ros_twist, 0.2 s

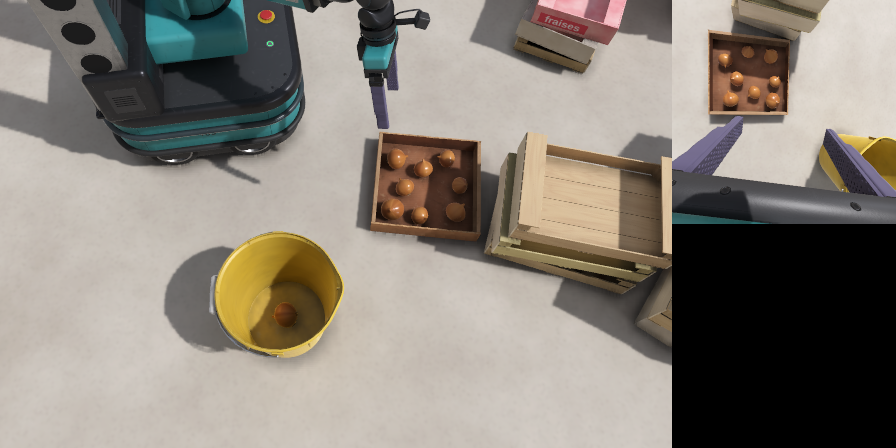R 445 -418 453, 13 -26 -96, -37 -91 20, 113. Camera 221 -1122 1452, 6 40 -91, 99 -15 0

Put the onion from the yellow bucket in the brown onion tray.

twist: {linear: {x: -0.154, y: -0.169, z: -0.028}, angular: {x: 0.11, y: -0.02, z: -0.41}}
gripper: {position: 0.093}
